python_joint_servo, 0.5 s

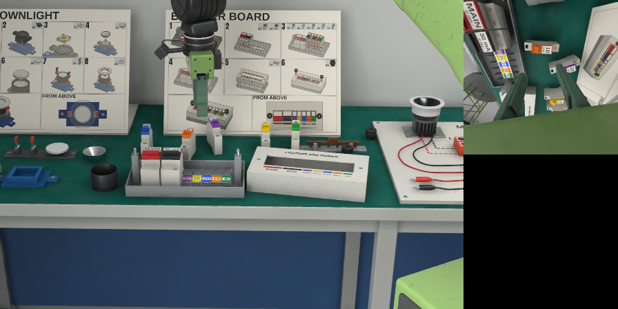R joints -7 55 83 0 42 -65, 989 115 115, 0 0 -100, 95 -31 0, 55. Torso joints 736. Base. Camera -426 755 744, 81 -41 -43, -45 -89 0
arm.servo_j([-0.123, 0.963, 1.444, -0.001, 0.735, -1.131])
arm.gripper.move(0.055)
torso.move(0.736)
base.move(0.000, 0.000, 0.000)

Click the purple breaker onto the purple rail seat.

arm.servo_j([-0.062, 1.030, 1.335, -0.002, 0.773, -1.284])
